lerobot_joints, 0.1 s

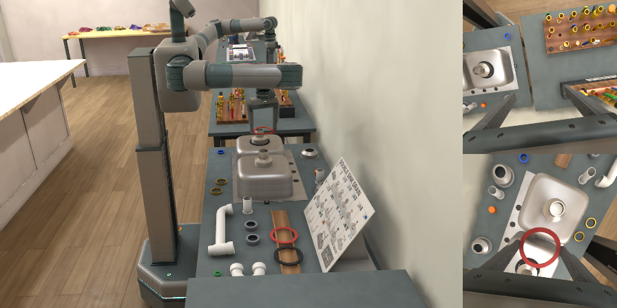R joints 91 14 -105 121 -97 77 4, 424 11 250, -1 -1 -100, -97 -25 1, 106. L joints 118 75 -109 107 99 -96 31, 504 502 427, 0 0 -100, 0 100 0, 128. Torso joints 780. Base. Camera 275 -1852 984, -1 91 -42, 100 -1 -4
{"right_j1.pos": 90.7, "right_j2.pos": 13.6, "right_j3.pos": -105.5, "right_j4.pos": 121.4, "right_j5.pos": -97.3, "right_j6.pos": 76.8, "right_j7.pos": 4.2, "right_grip.pos": 83, "left_j1.pos": 117.8, "left_j2.pos": 75.3, "left_j3.pos": -108.9, "left_j4.pos": 107.5, "left_j5.pos": 98.8, "left_j6.pos": -95.6, "left_j7.pos": 31.5, "left_grip.pos": 100, "t1.pos": 780.4, "forward.pos": 0.0, "left.pos": 0.0, "turn_left.pos": 0.0}

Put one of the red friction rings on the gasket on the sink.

{"right_j1.pos": 90.0, "right_j2.pos": 3.8, "right_j3.pos": -103.8, "right_j4.pos": 113.7, "right_j5.pos": -95.8, "right_j6.pos": 77.4, "right_j7.pos": -3.8, "right_grip.pos": 83, "left_j1.pos": 117.8, "left_j2.pos": 75.4, "left_j3.pos": -108.9, "left_j4.pos": 107.5, "left_j5.pos": 98.8, "left_j6.pos": -95.6, "left_j7.pos": 31.5, "left_grip.pos": 100, "t1.pos": 780.5, "forward.pos": 0.0, "left.pos": 0.0, "turn_left.pos": 0.0}
